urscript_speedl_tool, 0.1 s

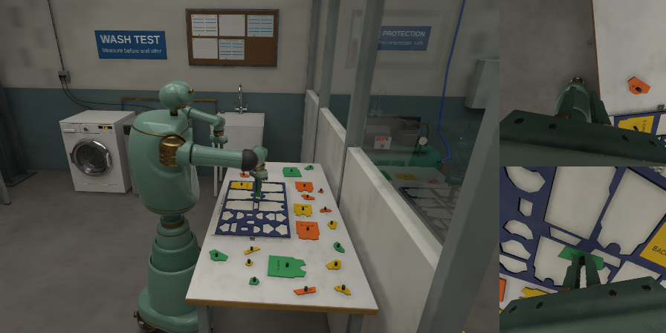R 52 755 1474, 0 100 -2, -54 1 84, 11. L -196 702 1909, 0 100 1, 90 1 -43, 26. Base. Camera 827, 0 39 92, 100 -1 0

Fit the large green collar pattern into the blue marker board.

speedl(in_tool([-0.128, 0.133, 0.074, -0.05, 0.00, 0.09]), a=5) # right
rq_move(255) # right
speedl(in_tool([0.000, 0.000, 0.000, 0.00, 0.00, 0.00]), a=5) # left
rq_move(194) # left
set_base([0.000, 0.000, 0.00])
